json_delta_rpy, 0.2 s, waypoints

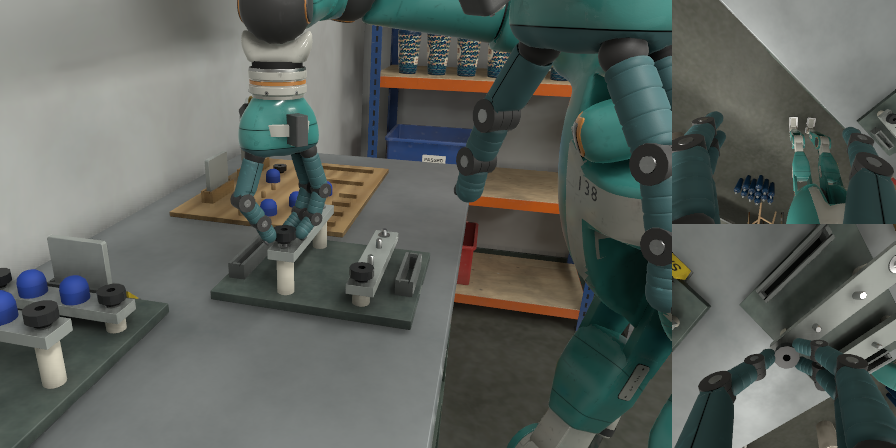R 541 -121 946, 0 1 -100, -98 -20 0, 18, tips 0 -17 145, 12 17 146, -12 19 146. L 507 232 1076, 0 0 -100, 0 -100 0, 126, tips 0 75 145, 12 -74 147, -12 -74 147. Base. Camera 736 435 1180, -40 -84 -36, -91 42 2

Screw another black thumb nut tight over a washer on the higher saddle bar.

{"right": {"position": {"x": -0.3, "y": -0.3, "z": -0.8}, "rotation": {"roll": 0.0, "pitch": 0.0, "yaw": -28.8}, "grip": 0.03, "thumb": {"thumb_x": 0.0, "thumb_y": 18.0, "thumb_z": -7.5}, "index": {"index_x": 0.0, "index_y": -15.0, "index_z": -5.5}, "middle": {"middle_x": 0.0, "middle_y": -14.0, "middle_z": -4.5}}, "left": {"position": {"x": 0.2, "y": 0.3, "z": -0.2}}, "base": {"forward": 0.1, "left": 0.0, "turn_left": 0.0}}
